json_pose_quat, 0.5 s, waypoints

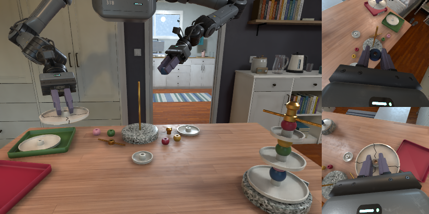R 577 -210 1008, 72 27 -64, 36 -93 0, 21. L 374 133 1093, 36 -68 -64, -88 -47 0, 33. Base. Camera 1161 -49 1186, -93 20 -30, 21 98 1
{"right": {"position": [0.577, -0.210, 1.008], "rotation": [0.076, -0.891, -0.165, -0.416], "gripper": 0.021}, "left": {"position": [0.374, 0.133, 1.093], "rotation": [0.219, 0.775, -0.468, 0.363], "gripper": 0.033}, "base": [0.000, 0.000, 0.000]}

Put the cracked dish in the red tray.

{"right": {"position": [0.630, -0.300, 0.947], "rotation": [0.037, -0.902, -0.084, -0.423], "gripper": 0.012}, "left": {"position": [0.375, 0.133, 1.093], "gripper": 0.012}}
